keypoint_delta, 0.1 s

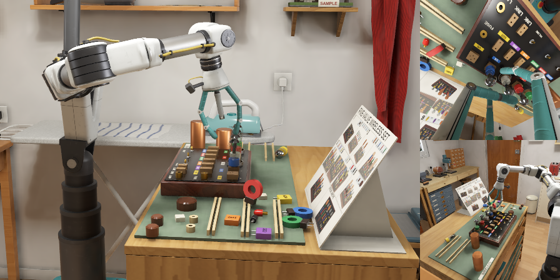R 48 355 1566, 20 97 13, -5 -12 99, 67, tips 0 53 155, 29 16 200, -29 16 199. Base. Camera 527, 0 23 97, 100 -1 0

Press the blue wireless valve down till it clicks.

R500502500499501496499499505t500500500i500500500m500500500 B500500500
